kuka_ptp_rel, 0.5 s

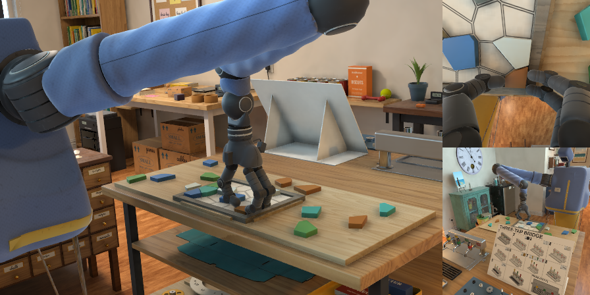R joints 115 51 -120 139 -73 2 -102, 515 -265 875, 0 -1 -100, 10 -99 1, 39, tips 0 -32 159, 15 29 160, -15 30 160. Torso joints 617. Camera -273 -1322 1341, 55 80 -23, 81 -58 -6

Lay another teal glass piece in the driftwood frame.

PTP_REL {A1 3.33, A2 2.34, A3 -0.28, A4 -4.05, A5 -2.10, A6 3.89, A7 -14.16}
GRIP(45.5)
SET_thumb({thumb_x 0.0, thumb_y -2.9, thumb_z -0.1})
SET_index({index_x 0.0, index_y 3.8, index_z 0.1})
SET_middle({middle_x 0.0, middle_y 3.4, middle_z 0.1})
SET_torso({t1 -1.9})
